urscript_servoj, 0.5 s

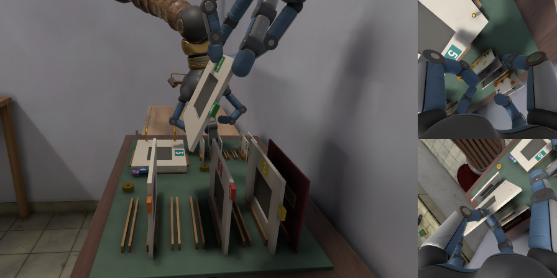R joints 30 98 -99 76 117 -101 45, 695 -171 1183, -42 0 -91, 91 0 -42, 0, tips 0 -10 177, 121 0 176, 0 9 178, -116 0 177. L joints 36 80 -106 98 67 -71 -23, 726 129 953, 19 0 -98, 0 100 0, 94, tips 0 60 179, 34 0 132, 0 -54 174, -34 0 132. Torso joints 454. Base. Camera 613 -627 1217, 13 93 -34, 99 -12 5
servoj([0.5262, 1.7058, -1.7293, 1.3212, 2.0424, -1.7637, 0.7844]) # right
rq_move(255) # right
set_thumb([0.000, -0.010, 0.177]) # right
set_index([0.121, 0.000, 0.176]) # right
set_middle([0.000, 0.009, 0.178]) # right
set_ring([-0.116, 0.000, 0.177]) # right
servoj([0.6370, 1.4042, -1.8529, 1.7075, 1.1773, -1.2350, -0.3952]) # left
rq_move(132) # left
set_thumb([0.000, 0.060, 0.179]) # left
set_index([0.034, 0.000, 0.132]) # left
set_middle([0.000, -0.054, 0.174]) # left
set_ring([-0.034, 0.000, 0.132]) # left
set_torso([0.454])
set_base([0.000, 0.000, 0.0000])

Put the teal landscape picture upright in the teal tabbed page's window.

servoj([0.5259, 1.7059, -1.7291, 1.3205, 2.0430, -1.7646, 0.7843]) # right
set_thumb([0.000, 0.009, 0.164]) # right
set_index([0.120, 0.000, 0.176]) # right
set_middle([0.000, -0.018, 0.158]) # right
servoj([0.6363, 1.3925, -1.8606, 1.7008, 1.1640, -1.2275, -0.3957]) # left
rq_move(130) # left
set_middle([0.000, -0.055, 0.175]) # left
set_ring([-0.035, 0.000, 0.132]) # left
set_base([0.000, 0.000, -0.0002])
